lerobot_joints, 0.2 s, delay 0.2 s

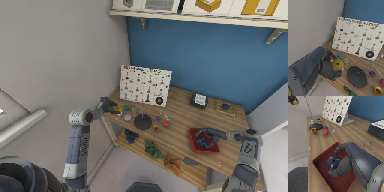R joints 52 32 -15 52 58 -100 -52, 431 -335 32, -30 56 -77, 88 48 0, 69, tips 15 6 125, 23 87 126, 5 94 126, -10 40 65, -21 39 59. L joints 58 12 -47 116 25 -73 39, 502 207 195, 31 -57 -77, -88 -48 0, 27, tips 15 -18 125, 15 -75 125, 6 -45 63, -10 -43 56, -22 -41 51. Torso joints 600. Base. Camera 114 7 705, 71 7 -70, 10 -100 0
{"right_j1.pos": 51.9, "right_j2.pos": 32.1, "right_j3.pos": -15.5, "right_j4.pos": 52.3, "right_j5.pos": 57.9, "right_j6.pos": -100.3, "right_j7.pos": -52.5, "right_grip.pos": 72, "right_thumb_x.pos": 14.9, "right_thumb_y.pos": 6.3, "right_thumb_z.pos": 124.8, "right_index_x.pos": 23.2, "right_index_y.pos": 86.8, "right_index_z.pos": 125.6, "right_middle_x.pos": 5.4, "right_middle_y.pos": 93.6, "right_middle_z.pos": 125.6, "right_ring_x.pos": -9.9, "right_ring_y.pos": 40.0, "right_ring_z.pos": 65.2, "right_little_x.pos": -21.2, "right_little_y.pos": 38.6, "right_little_z.pos": 58.9, "left_j1.pos": 58.5, "left_j2.pos": 11.7, "left_j3.pos": -47.2, "left_j4.pos": 115.6, "left_j5.pos": 25.2, "left_j6.pos": -72.8, "left_j7.pos": 38.7, "left_grip.pos": 28, "left_thumb_x.pos": 14.7, "left_thumb_y.pos": -18.0, "left_thumb_z.pos": 124.5, "left_index_x.pos": 14.8, "left_index_y.pos": -75.0, "left_index_z.pos": 125.3, "left_middle_x.pos": 6.3, "left_middle_y.pos": -44.8, "left_middle_z.pos": 62.9, "left_ring_x.pos": -10.1, "left_ring_y.pos": -43.1, "left_ring_z.pos": 56.0, "left_little_x.pos": -21.8, "left_little_y.pos": -41.3, "left_little_z.pos": 51.1, "t1.pos": 600.5, "forward.pos": 0.0, "left.pos": 0.0, "turn_left.pos": 0.0}

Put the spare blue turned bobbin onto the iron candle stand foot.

{"right_j1.pos": 51.0, "right_j2.pos": 31.4, "right_j3.pos": -13.3, "right_j4.pos": 64.0, "right_j5.pos": 59.1, "right_j6.pos": -103.7, "right_j7.pos": -40.6, "right_grip.pos": 71, "right_thumb_x.pos": 14.9, "right_thumb_y.pos": 4.4, "right_thumb_z.pos": 124.8, "right_index_x.pos": 24.2, "right_index_y.pos": 88.8, "right_index_z.pos": 125.6, "right_middle_x.pos": 6.8, "right_middle_y.pos": 89.2, "right_middle_z.pos": 125.6, "right_ring_x.pos": -10.0, "right_ring_y.pos": 40.3, "right_ring_z.pos": 65.9, "right_little_x.pos": -20.7, "right_little_y.pos": 38.6, "right_little_z.pos": 59.1, "left_j1.pos": 58.5, "left_j2.pos": 11.7, "left_j3.pos": -47.2, "left_j4.pos": 115.7, "left_j5.pos": 25.2, "left_j6.pos": -72.9, "left_j7.pos": 38.7, "left_grip.pos": 12, "left_thumb_x.pos": 16.2, "left_thumb_y.pos": -29.5, "left_thumb_z.pos": 122.7, "left_index_x.pos": 16.0, "left_index_y.pos": -63.3, "left_index_z.pos": 123.3, "left_middle_x.pos": 6.3, "left_middle_y.pos": -44.9, "left_middle_z.pos": 62.9, "left_ring_x.pos": -10.4, "left_ring_y.pos": -42.5, "left_ring_z.pos": 56.1, "left_little_x.pos": -21.2, "left_little_y.pos": -40.9, "left_little_z.pos": 51.4, "t1.pos": 600.5, "forward.pos": 0.1, "left.pos": 0.0, "turn_left.pos": 0.0}
